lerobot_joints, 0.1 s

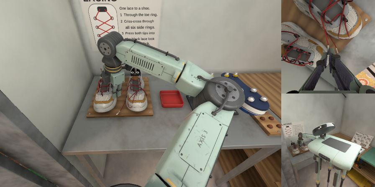R joints 63 101 -73 109 103 -95 -63, 701 -42 121, 14 6 -99, -92 -37 -15, 5. Torso joints 599. Base. Head -17 41. Camera 236 -25 517, 72 -22 -66, -29 -96 0
{"j1.pos": 63.3, "j2.pos": 101.2, "j3.pos": -72.7, "j4.pos": 109.0, "j5.pos": 102.8, "j6.pos": -94.7, "j7.pos": -63.5, "grip.pos": 4, "t1.pos": 599.5, "forward.pos": 0.0, "left.pos": 0.0, "turn_left.pos": 0.0, "pan.pos": -17.1, "tilt.pos": 41.3}

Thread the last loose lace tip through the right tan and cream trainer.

{"j1.pos": 59.7, "j2.pos": 101.6, "j3.pos": -73.1, "j4.pos": 114.2, "j5.pos": 105.5, "j6.pos": -97.1, "j7.pos": -62.3, "grip.pos": 0, "t1.pos": 598.6, "forward.pos": -0.1, "left.pos": 0.0, "turn_left.pos": 0.0, "pan.pos": -17.1, "tilt.pos": 41.3}
